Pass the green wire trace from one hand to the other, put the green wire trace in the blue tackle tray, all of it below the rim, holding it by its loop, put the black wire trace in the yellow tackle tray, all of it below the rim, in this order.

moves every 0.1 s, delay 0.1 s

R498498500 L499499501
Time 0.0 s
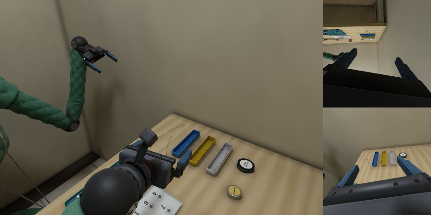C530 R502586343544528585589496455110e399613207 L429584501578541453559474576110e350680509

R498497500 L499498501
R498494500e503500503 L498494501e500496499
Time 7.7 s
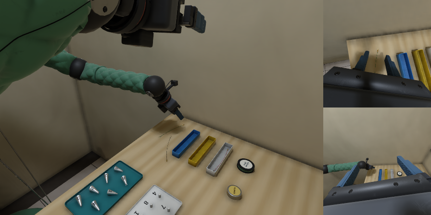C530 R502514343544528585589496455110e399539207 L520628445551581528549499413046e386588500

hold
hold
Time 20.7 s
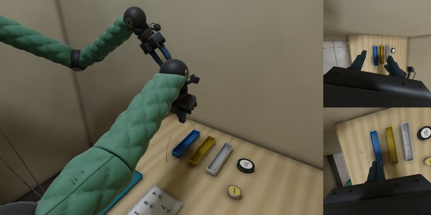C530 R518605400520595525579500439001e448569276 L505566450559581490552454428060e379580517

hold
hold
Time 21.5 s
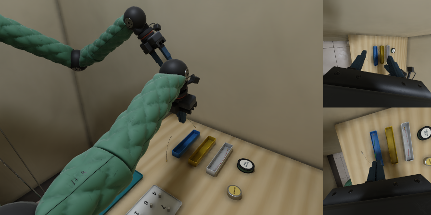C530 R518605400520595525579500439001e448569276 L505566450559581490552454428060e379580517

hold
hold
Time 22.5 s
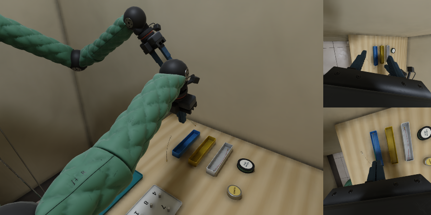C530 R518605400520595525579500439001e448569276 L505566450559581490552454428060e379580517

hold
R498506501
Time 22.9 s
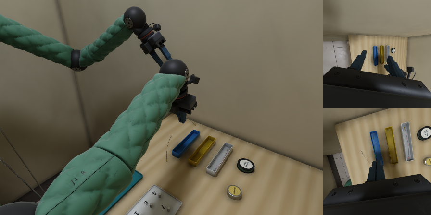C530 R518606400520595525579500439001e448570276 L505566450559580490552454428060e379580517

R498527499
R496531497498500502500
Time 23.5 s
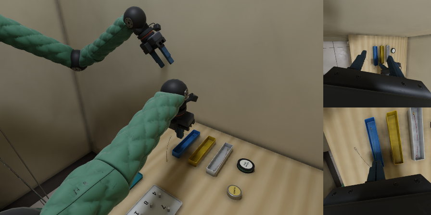C530 R517623398514597519579500439001e446574278 L505566450559581490552454428060e379580517

R494521494487500509500
R495519495491500507500
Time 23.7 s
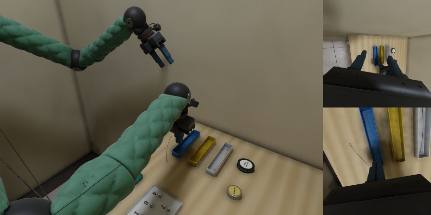C530 R516629397507599510579500439001e448574282 L505566450559581490552454428060e379580517

R497516497495500504500
R497514498
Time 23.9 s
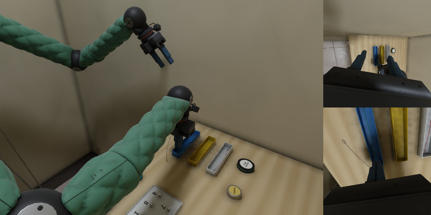C530 R515633396502600503579500439001e449574285 L505566450559581490552454428060e380580517

R498512500499500500500
R499510500
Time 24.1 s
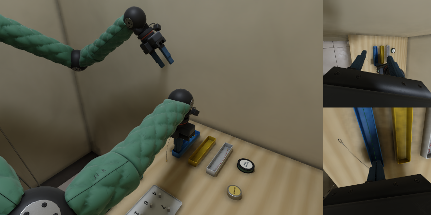C530 R514637395500600501580500439001e449575286 L505566450559581490552454428060e379580517

R499507501
R499503500
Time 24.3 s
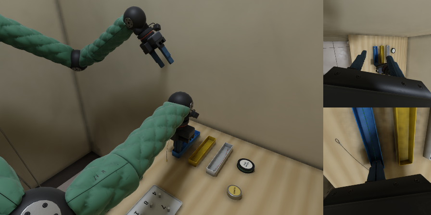C530 R514639395500600500579500439001e448576287 L505566450559580490552454428060e379580517

hold
hold
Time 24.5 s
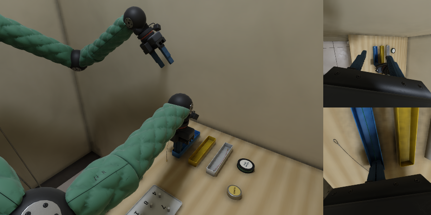C530 R514640395500600500579500439001e448576287 L505566450559581490552454428060e379580517

hold
R499498501500500500510
R499498501500500500507
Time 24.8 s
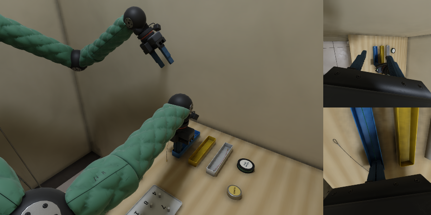C530 R514640395500600500579500439001e448576287 L505566450559580490552454428060e379580517

hold
hold
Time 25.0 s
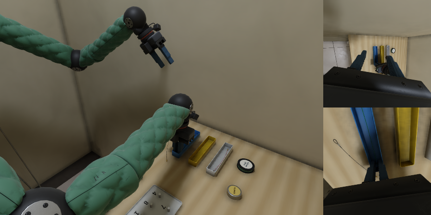C530 R515640395500600500579500439006e448576287 L505566450559581490552454428060e379580517

hold
hold
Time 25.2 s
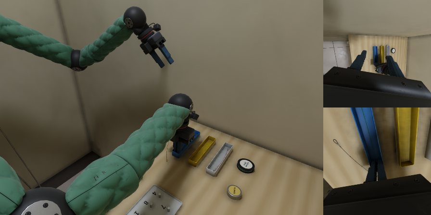C530 R515640395500600500579500439005e448576287 L505566450559581490552454428060e379580517

R499495500
R499488500
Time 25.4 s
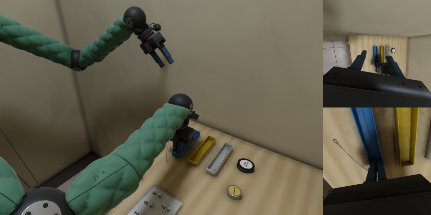C530 R515640395500600500579500439005e448576287 L505566450559580490552454428060e379580517

R499479501
R498472501
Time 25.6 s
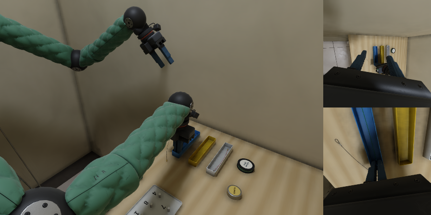C530 R515638395500600501579500439005e448576287 L505566450559581490552454428060e379580517

R497472505502498498500
R495478511506495496500
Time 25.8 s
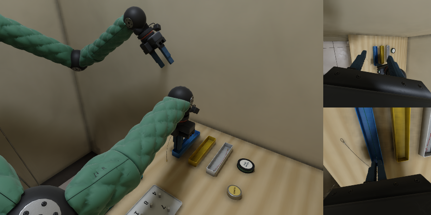C530 R514632395500600501579500439005e449574286 L505566450559581490552454428060e379580517

R493486517510493495500e496507501
R491489522513491494500
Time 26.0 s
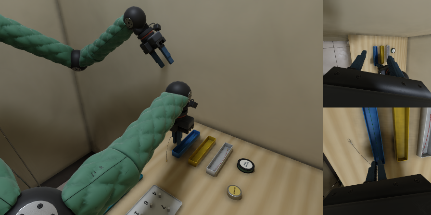C530 R513628398504600506582501443005e450573284 L505566450559580490552454428060e379580517

R491492525514489493507
R491494525514489492500
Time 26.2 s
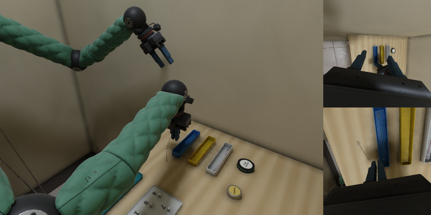C530 R512626403507598516586502449005e448575283 L505566450559580490552454428060e379580517

R491499525514490492525
R491503525515490492500
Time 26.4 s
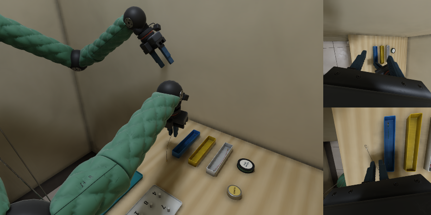C530 R511626407510597524589502454011e446576282 L505566450559580490552454428060e379580517

R491506523514490493512
R492506519512492494500
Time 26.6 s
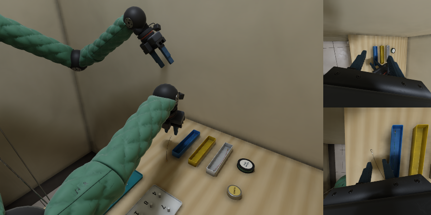C530 R509627413514592537593501463040e444579280 L505566450559580490552454428060e379580517

R494504513508494496500
R497501507
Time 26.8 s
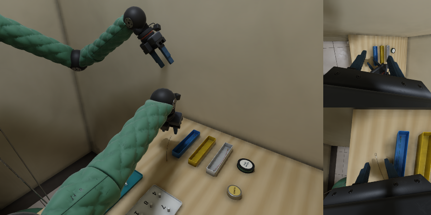C530 R507628417515588544595500468042e442582280 L505566450559580490552454428060e379580517

hold
hold
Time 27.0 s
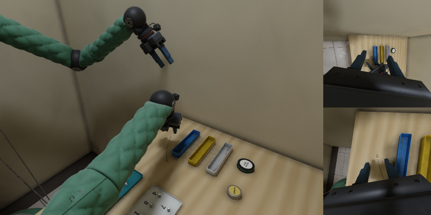C530 R507629418515587546595500469042e441582279 L505566450559581490552454428060e379580517

hold
hold
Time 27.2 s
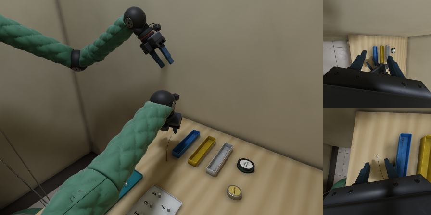C530 R507629418515587546595500469042e441583279 L505566450559581490552454428060e379580517

hold
hold
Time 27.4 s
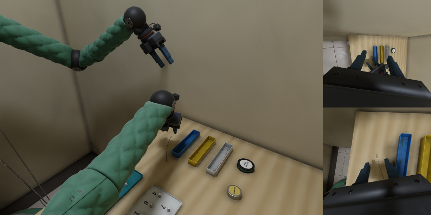C530 R507629418515587546595500469042e441583279 L505566450559581490552454428060e379580517

hold
hold
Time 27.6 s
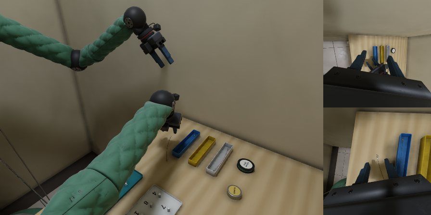C530 R507629418515587546595500469042e441583279 L505566450559580490552454428060e379580517

hold
hold
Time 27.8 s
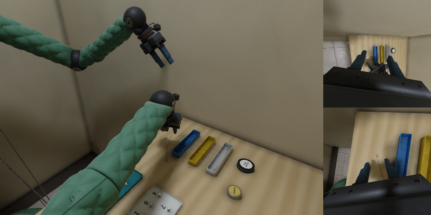C530 R507629418515587546595500469042e441583279 L505566450559581490552454428060e379580517

hold
hold
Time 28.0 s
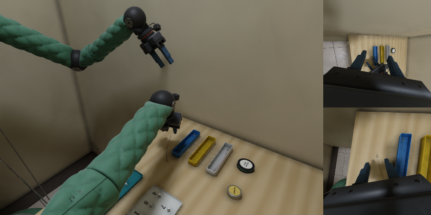C530 R507629418515587546595500469042e441583279 L505566450559581490552454428060e379580517

hold
hold
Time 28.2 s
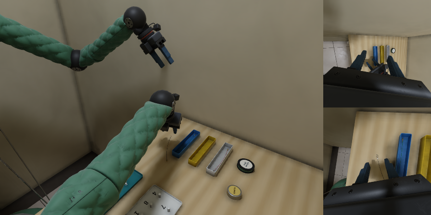C530 R507629418515587546595500469042e441583279 L505566450559581490552454428060e379580517

hold
hold
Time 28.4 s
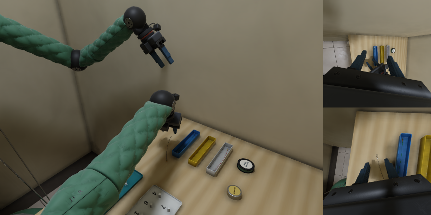C530 R507629418515587546595500469042e441583279 L505566450559581490552454428060e379580517

hold
hold
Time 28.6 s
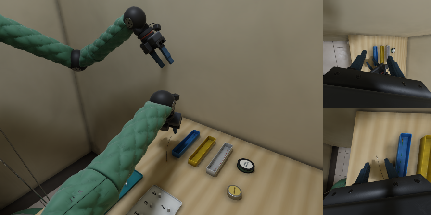C530 R507629418515587546595500469042e441583279 L505566450559581490552454428060e379580517

hold
R500505505500500500490
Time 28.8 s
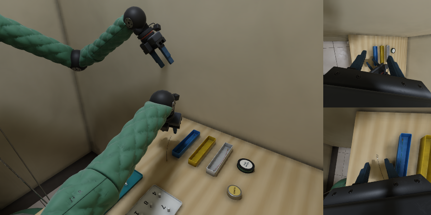C530 R507629418515587546595500469042e441583279 L505566450559581490552454428060e379580517

R501513509500500500478
R502519512
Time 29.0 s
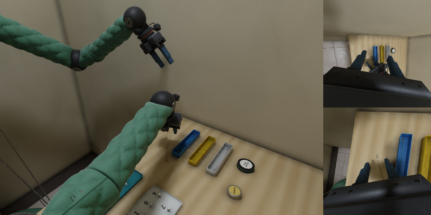C530 R507630418515587546595500469042e441583280 L505566450559580490552454428060e379580517

R502520513
R502517510
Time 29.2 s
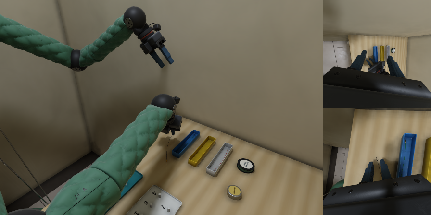C530 R508635421515587546595500469020e441585283 L505566450559581490552454428060e379580517

R500512506
R500508503
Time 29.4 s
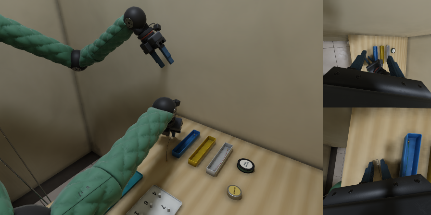C530 R509639423515587546595500469020e440586286 L505566450559581490552454428060e380580517

R499506502
hold
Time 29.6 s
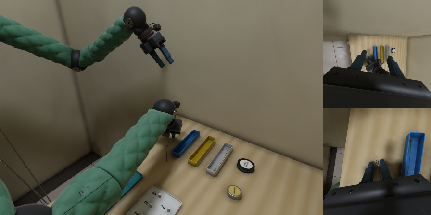C530 R509641424515587546595500469020e440587287 L505566450559580490552454428060e379580517

R499500501
R500499501500500499480
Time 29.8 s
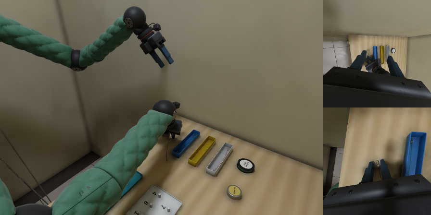C530 R509641424515587546595500469020e440587287 L505566450559580490552454428060e379580517

hold
R499498500500500500500
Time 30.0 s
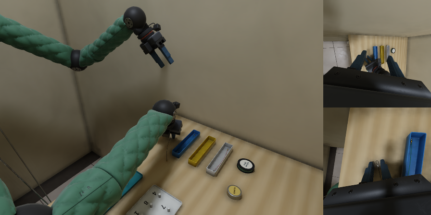C530 R509641424515587546595500469020e440587287 L505566450559580490552454428060e379580517

hold
hold
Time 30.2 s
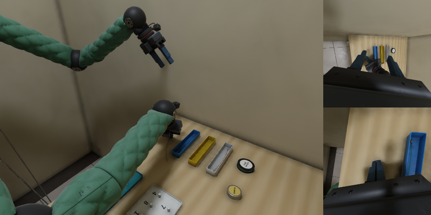C530 R509641424515587546595500469001e440587287 L505566450559580490552454428060e379580517

hold
hold
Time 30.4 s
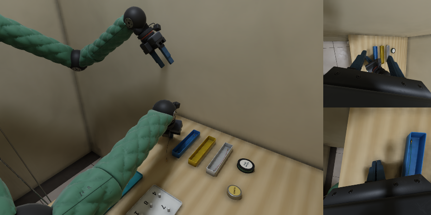C530 R509641424515587546595500469001e440587287 L505566450559581490552454428060e379580517

hold
hold
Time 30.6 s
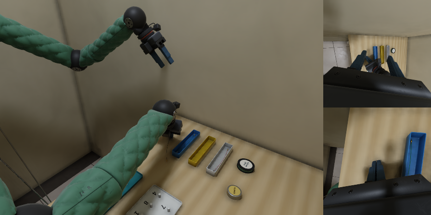C530 R509641424515587546595500469001e440587287 L505566450559580490552454428060e379580517

hold
hold
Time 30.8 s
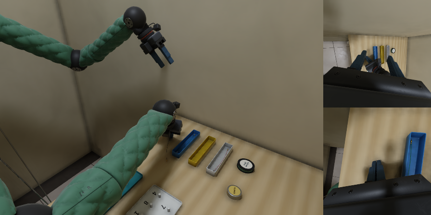C530 R509641424515587546595500469001e440587287 L505566450559580490552454428060e379580517

R500491500500501500500
R502481499500502500500
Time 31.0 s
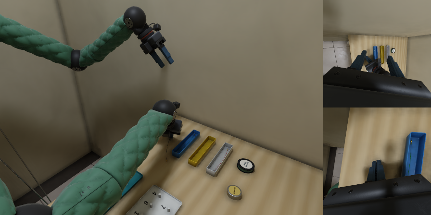C530 R509641424515587546595500469001e440587287 L505566450559580490552454428060e379580517

R504469498500502500500
R504463498500503500500
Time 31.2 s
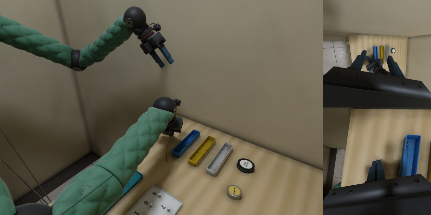C530 R510637423516587546595500468001e441586287 L505566450559581490552454428060e379580517

R505458498500504500500
R506456498500504500500
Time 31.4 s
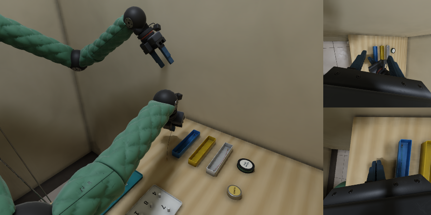C530 R511631423516587546594500466001e442584286 L505566450559580490552454428060e379580517

R510454496500504500500
R513458494500505500500
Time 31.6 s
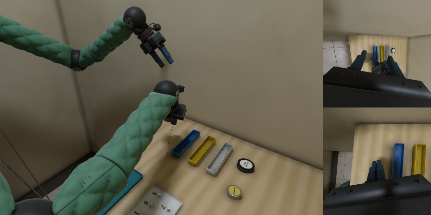C530 R513620422518587545593500463001e444581285 L505566450559580490552454428060e379580517

R521464491500507500500
R528474488499508500500
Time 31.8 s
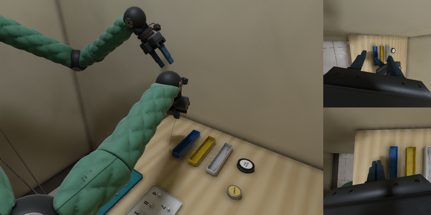C530 R516612421520587545591500459001e446578284 L505566450559580490552454428060e379580517

R537481485499509500500
R541487483500510500500
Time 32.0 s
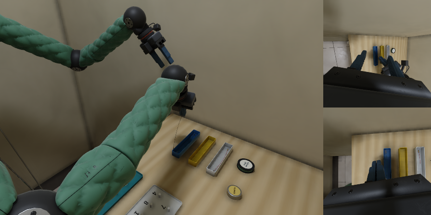C530 R523607418522588543589500454001e448575285 L505566450559580490552454428060e379580517

R542490482500510500500
R538490484500509499500
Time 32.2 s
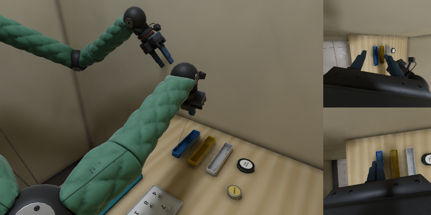C530 R532605414525588541585500447001e450573285 L505566450559581490552454428060e379580517

R531491487500507499500
R521494491500505499500
